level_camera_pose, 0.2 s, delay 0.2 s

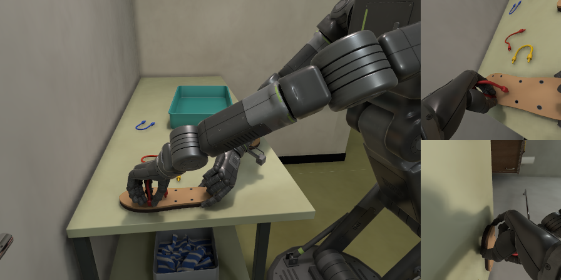R -16 442 603, -76 64 -12, 16 1 -99, 37, tips 16 13 124, 15 84 126, 6 46 63, -10 43 56, -22 42 51. L -142 421 555, -17 99 0, 75 13 -65, 8, tips 15 -36 125, 21 -59 126, 3 -60 126, -12 -53 122, -27 -55 109. Base. Camera 454, 0 42 91, 100 -1 0
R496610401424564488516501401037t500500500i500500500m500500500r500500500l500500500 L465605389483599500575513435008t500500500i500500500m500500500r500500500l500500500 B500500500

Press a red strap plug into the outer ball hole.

R496611401424564488516501401022t501519497i502480498l500500501 L465594389483599500575513435028t500511499i500491500m501491500r500486500l499485500
